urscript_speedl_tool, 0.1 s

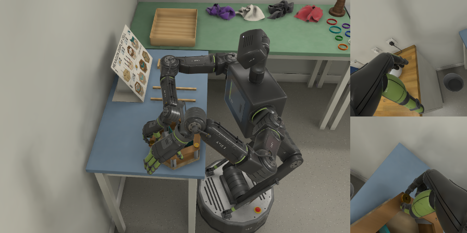R -152 1242 947, 0 100 0, -100 0 9, 11, tips 15 27 125, 16 62 126, 7 45 69, -10 41 63, -21 40 56. L -64 921 618, 1 100 0, 97 -1 26, 96, tips 15 12 123, 21 -106 124, 4 -106 125, -13 -107 122, -28 -104 102. Base. Camera 2207, -2 75 67, 100 3 0

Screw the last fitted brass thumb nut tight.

speedl(in_tool([0.000, 0.000, 0.000, 0.00, 0.00, 0.00]), a=5) # right
rq_move(219) # right
set_thumb([0.003, -0.031, 0.008]) # right
set_index([0.002, 0.035, 0.008]) # right
set_middle([0.000, 0.000, 0.000]) # right
set_ring([0.000, 0.000, 0.000]) # right
set_little([0.000, 0.000, 0.000]) # right
speedl(in_tool([0.000, 0.000, 0.000, 0.00, 0.00, 0.00]), a=5) # left
rq_move(0) # left
set_thumb([0.000, 0.000, 0.000]) # left
set_index([0.000, 0.000, 0.000]) # left
set_middle([0.000, 0.000, 0.000]) # left
set_ring([0.000, 0.000, 0.000]) # left
set_little([0.000, 0.000, 0.000]) # left
set_base([0.000, 0.000, 0.00])
